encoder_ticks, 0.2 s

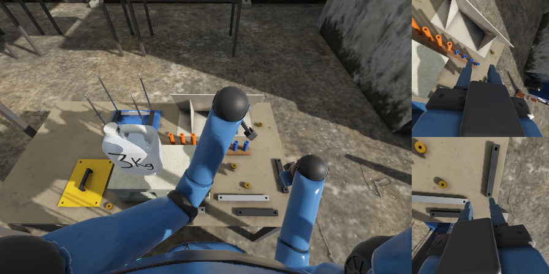R joints 17 -9 132 0 -109 -34, 389 -311 139, 23 -7 -97, 27 -95 14, 40. L joints -41 32 118 -20 -113 51, 534 -82 376, 63 -13 -77, 28 -89 37, 38. Torso joints 634. Base. Head 0 54. Camera 104 1 830, 58 0 -81, 0 -100 0
2246,1950,3547,2050,809,1659,40,1585,2412,3394,1821,765,2626,38,634,0,0,2048,2049,2666

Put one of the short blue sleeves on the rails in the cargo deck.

2245,1950,3546,2049,808,1659,40,1578,2401,3345,1800,819,2633,38,634,0,0,2048,2048,2666
